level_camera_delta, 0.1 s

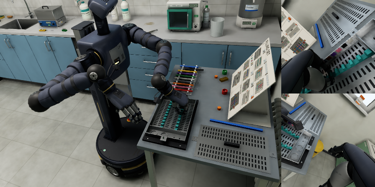R -132 624 663, 0 100 0, 86 0 -51, 96, tips 15 -12 123, 21 106 124, 4 106 125, -13 107 122, -28 104 102. L 113 789 813, 5 99 11, -94 1 34, 1, tips 15 -35 125, 16 -57 126, 7 -44 67, -10 -41 59, -22 -40 54. Base. Camera 1707, -8 61 79, 99 13 0

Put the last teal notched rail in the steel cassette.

R500500500500500500500 L500504501500500500499t500493498i501508498m500500500r500500500l500500500
